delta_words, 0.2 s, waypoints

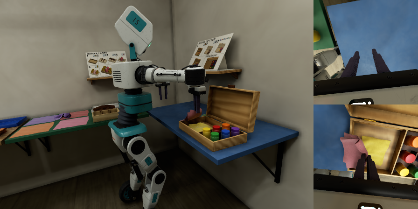R 243 309 1021, 0 100 0, 34 0 -94, 8. L 42 306 1511, 1 100 0, 93 -1 38, 43. Base. Camera 1234, -2 23 97, 100 8 0

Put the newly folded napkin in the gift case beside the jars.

R right 6 down 7 near 14 tipaway 0 close 3 B500500500
